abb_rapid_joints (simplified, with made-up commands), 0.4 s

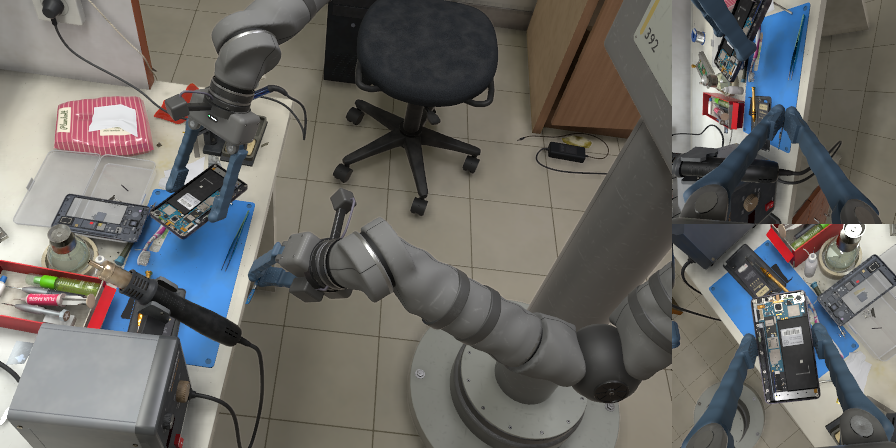R joints 78 21 -96 64 -108 53 -16, 725 -51 122, 35 37 -86, 72 -70 0, 74. L joints 23 10 -17 99 57 -91 116, 633 90 115, 53 -43 -73, -72 22 -65, 0. Camera 642 621 961, -12 -58 -80, -99 12 6
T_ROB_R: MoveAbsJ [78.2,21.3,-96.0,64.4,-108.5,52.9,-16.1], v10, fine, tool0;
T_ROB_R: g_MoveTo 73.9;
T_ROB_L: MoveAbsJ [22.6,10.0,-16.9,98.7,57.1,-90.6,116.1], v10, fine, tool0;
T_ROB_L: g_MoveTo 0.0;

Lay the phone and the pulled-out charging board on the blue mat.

T_ROB_R: MoveAbsJ [73.6,15.5,-91.1,46.0,-92.9,58.2,-57.0], v200, fine, tool0;
T_ROB_R: g_MoveTo 64.8;
